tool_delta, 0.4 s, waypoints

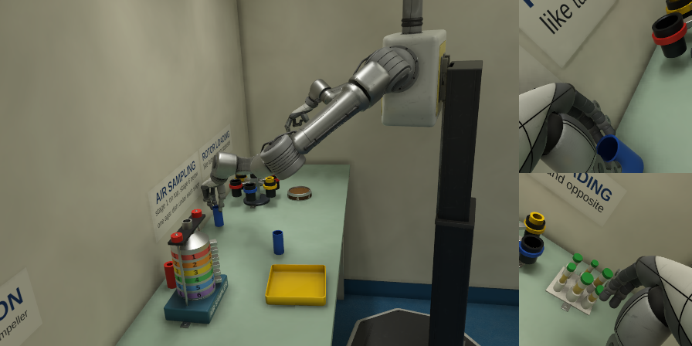R 147 537 2026, 1 100 -1, -95 1 30, 64, tips 12 11 134, 26 91 136, 7 91 136, -11 43 71. L -217 678 1552, 0 100 0, 65 0 -76, 28, tips 15 -28 134, 26 -73 135, 7 -73 135, -11 -44 65. Base. Camera 1589, -3 33 94, 100 8 0

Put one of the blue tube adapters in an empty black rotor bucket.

R500500500500500500499t500500500i500500500m500500500r500500499 L543490435500500496485t501484496i499508498m500508497r500498495 B500500500
